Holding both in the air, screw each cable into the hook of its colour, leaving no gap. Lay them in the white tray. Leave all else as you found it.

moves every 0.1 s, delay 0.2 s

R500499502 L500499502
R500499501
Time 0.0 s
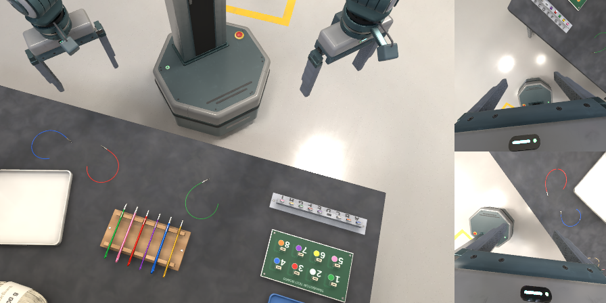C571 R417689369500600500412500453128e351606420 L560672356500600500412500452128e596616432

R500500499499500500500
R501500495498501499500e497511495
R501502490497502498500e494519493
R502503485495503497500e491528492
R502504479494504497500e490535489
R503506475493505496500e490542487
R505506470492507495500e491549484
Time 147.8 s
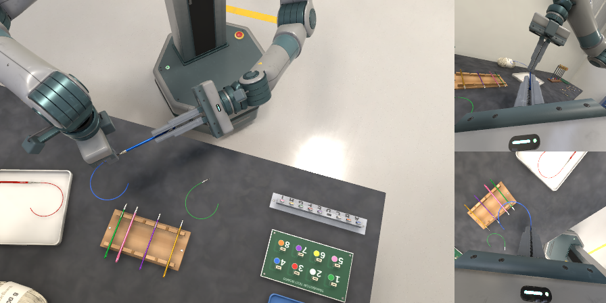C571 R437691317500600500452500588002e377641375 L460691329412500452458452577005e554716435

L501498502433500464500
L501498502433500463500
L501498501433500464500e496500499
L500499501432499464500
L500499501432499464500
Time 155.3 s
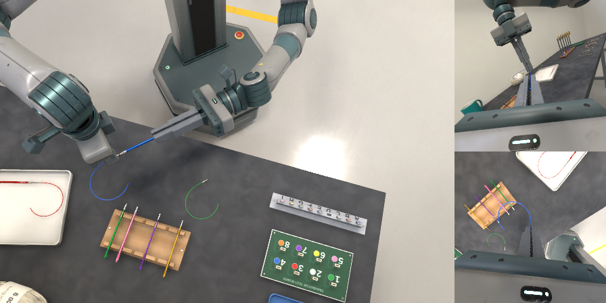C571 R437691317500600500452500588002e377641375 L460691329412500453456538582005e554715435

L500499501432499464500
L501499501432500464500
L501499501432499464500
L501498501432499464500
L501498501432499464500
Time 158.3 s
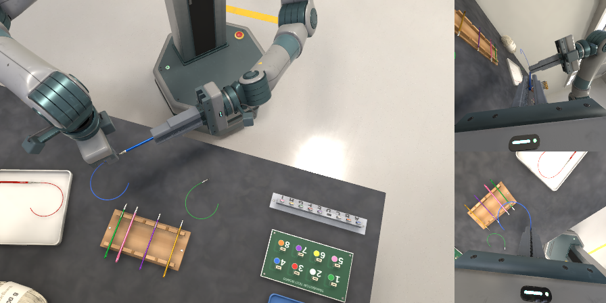C571 R437691317500600500452500588002e378641375 L460691329412500452492401513013e555715434

L500499501567500537500
L501499501567500537500
L501498501567500537500
L501498502567500537500e497500499
L500498502567500537500
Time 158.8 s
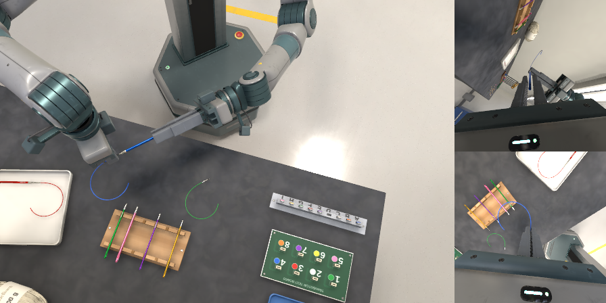C571 R437691317500600500452500588002e377641375 L460691329412500452537436433013e554715435

L500498502567500537500
L500498502567500536500
L501499502567501536500
L501499502567500536500e497499499
L501499502567500537500
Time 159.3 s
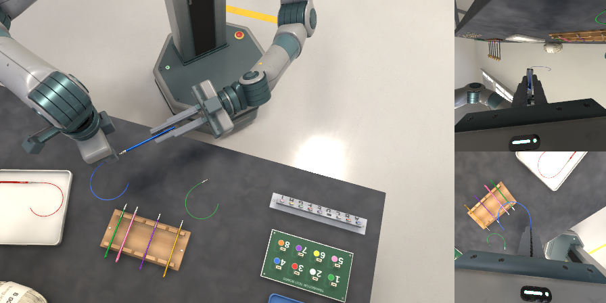C571 R437691317500600500452500588002e377641375 L460691329412500452545534417013e554715435

L500498502567500537500
L500498502567500537500
L500499501568500536500
L500499502568500536500
L501498502567500536500e497500499
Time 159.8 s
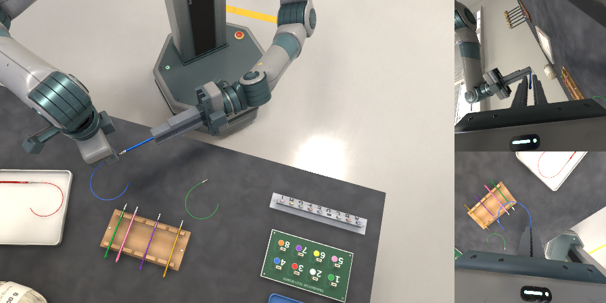C571 R437691317500600500452500588002e377641375 L460691329412500452508598483013e554716435

L501498502567500537500
L501498502567500537500
L500499501567500536500
L500499501567501536500
L500499501567501536500
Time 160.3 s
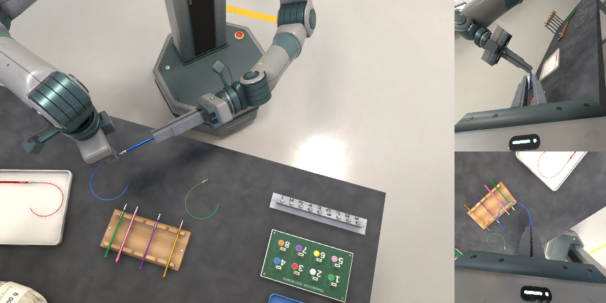C571 R437691317500600500452500588002e377641375 L460691329412500452464565566013e554716435

L501499502568500537500
L500498502568500537500e498499499
L501498502564500535500
L501498502547500525500
hold
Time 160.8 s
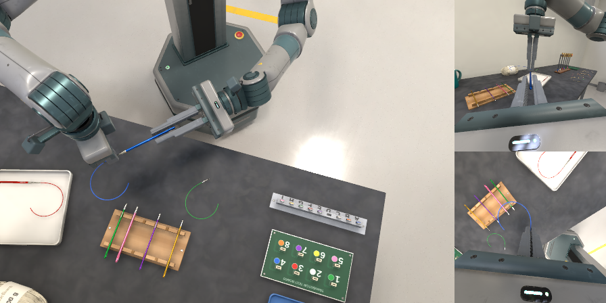C571 R437691317500600500452500588002e378641375 L460691329412500452455467583013e554715435

L501498502511500506500
L500499502504500502487
L500499502501500501500
hold
hold
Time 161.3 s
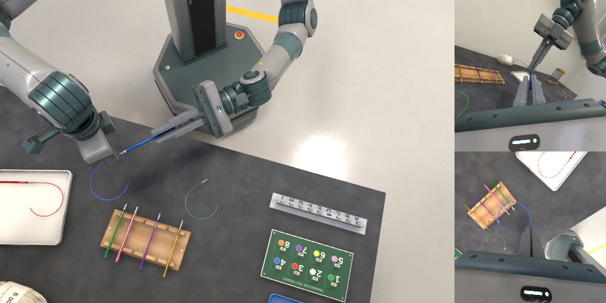C571 R437691317500600500452500588002e377641375 L460691329412500452463436567005e555715435

L500498501496500498500
L500498501480500489500
L500498501460500478500
L500498502444500470500
L500499502437500466500e495500500
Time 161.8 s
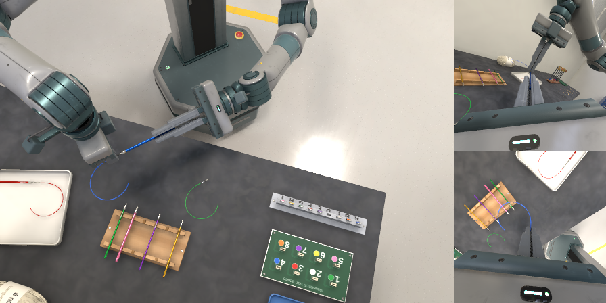C571 R437691317500600500453500588002e378641375 L460691329412500452460445574005e555715435

L500499502434500465500
L500499502433500464500
L500499501433500464500
L501498501432500463500
L501498501432500464500
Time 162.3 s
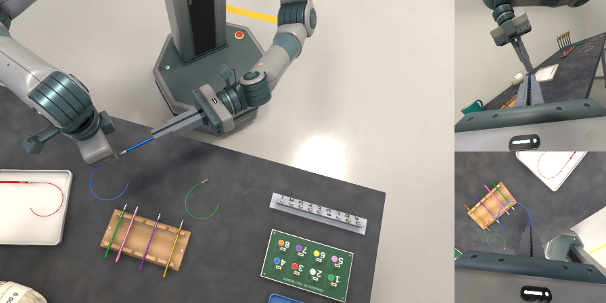C571 R437691317500600500452500588002e377641375 L460691329412500453456538581005e554715435

L501498501432499464500
L500498501432499464500
L500498501432499464500
L500498501432499464500e495501500
L501498501432499464500
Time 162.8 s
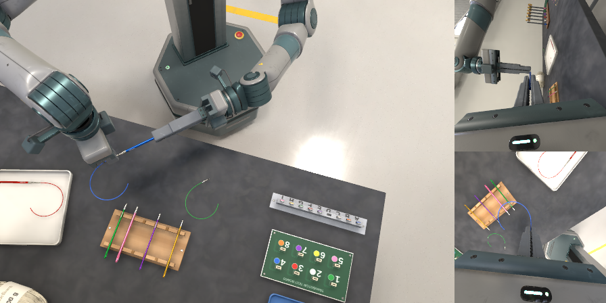C571 R437691317500600500452500588002e377641375 L460691329412500453494599512005e555715434

L501498501432499464500
L500498501432499464500
L500498501432500464500
L500498501432500464500
L500498501432500464500
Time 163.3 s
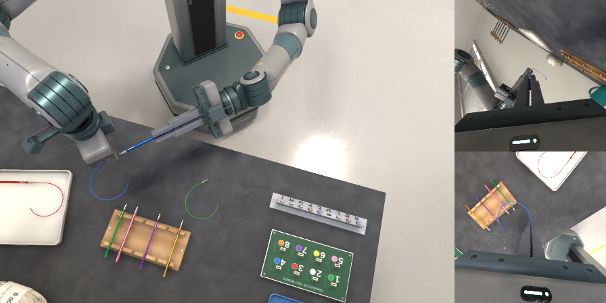C571 R437691317500600500453500588002e377641375 L460691329412500453538561430005e554715434

L500498502432500464500
L500498502432500464500e495502500
L500498502432500464500
L500498502432500465500
L500498501432500465500
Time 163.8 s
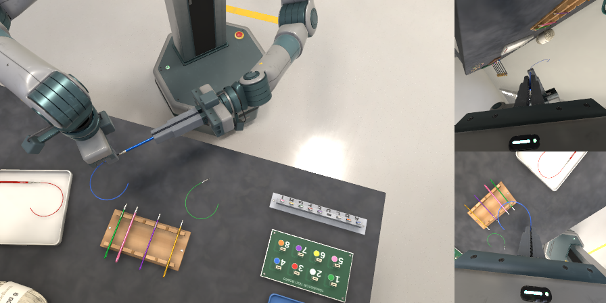C571 R437691317500600500452500588002e377641375 L460691329412501453544462418005e555715434

L500498501433500464500
L500498502433500464500
L500498502432500464500
L500498502435500466500
L500498502452500475500
